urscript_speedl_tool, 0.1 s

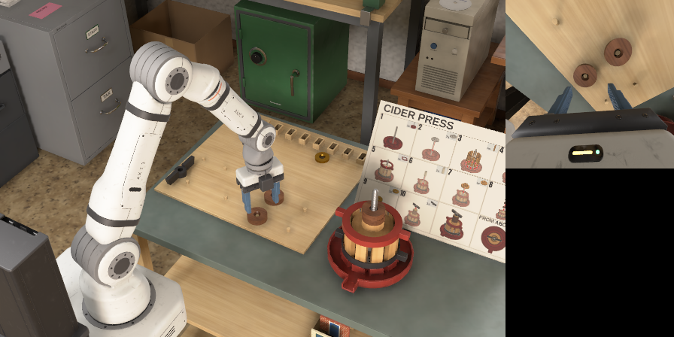R -38 1231 1301, 1 100 -1, 90 0 44, 68. Base. Camera 1303, -3 65 76, 100 5 0

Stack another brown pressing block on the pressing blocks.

speedl(in_tool([0.016, -0.003, 0.052, 0.00, 0.00, 0.00]), a=5)
rq_move(98)
set_base([0.000, 0.000, 0.00])
